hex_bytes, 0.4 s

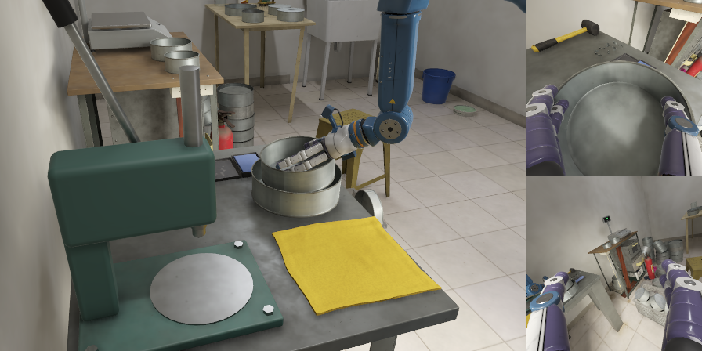R 797 240 1192, -88 5 47, 47 30 83, 126, tips 0 -75 146, 12 74 147, -12 74 147. L 88 458 938, -77 52 36, 45 4 89, 126, tips 0 76 145, 12 -84 142, -12 -74 146. Camera 1363, 1 48 88, 100 -2 0

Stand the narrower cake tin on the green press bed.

80080080080080080000080080080080080080080080080090656D6D1ACC7EE65E00480084B7B88007FF80080081D81A
